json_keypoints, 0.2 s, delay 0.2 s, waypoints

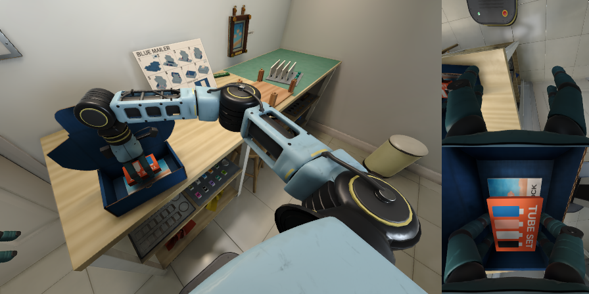R 494 -1 875, 0 -1 -100, -100 0 0, 70, tips 19 -43 131, 19 43 131, -19 43 131, -19 -43 131. L 377 292 960, 0 -10 -99, 0 99 -10, 112, tips 19 66 131, 19 -66 131, -19 -66 131, -19 66 131. Base. Head -36 47. Camera 118 -45 1272, 55 -40 -73, -59 -81 0
{"right": {"points": [494.5, 0.8, 995.1, 539.6, -0.7, 875.1, 449.3, -0.7, 875.2], "thumb": [18.8, -43.4, 131.3], "index": [18.6, 43.1, 131.5], "middle": [-18.6, 43.2, 131.4], "ring": [-18.6, -43.2, 131.2]}, "left": {"points": [376.9, 304.6, 1079.5, 377.0, 357.6, 953.2, 376.8, 226.6, 967.0], "thumb": [19.1, 66.1, 131.1], "index": [18.6, -66.0, 131.0], "middle": [-18.6, -66.2, 131.2], "ring": [-18.6, 65.8, 130.9]}, "base": [0.0, 0.0, 0.000], "head": [-0.630, 0.818]}

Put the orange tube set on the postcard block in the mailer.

{"right": {"points": [494.1, -0.3, 954.4, 532.3, -1.2, 834.6, 457.0, -1.1, 834.2], "thumb": [18.8, -35.7, 131.3], "index": [18.6, 30.3, 131.3], "middle": [-18.6, 31.5, 131.3], "ring": [-18.6, -30.9, 131.0]}, "left": {"points": [377.1, 303.9, 1079.5, 377.2, 356.9, 953.3, 377.0, 225.9, 967.1], "thumb": [19.0, 66.3, 131.0], "index": [18.6, -65.9, 130.6], "middle": [-18.6, -65.8, 130.4], "ring": [-18.6, 66.2, 130.8]}, "base": [0.3, -0.5, 0.000]}
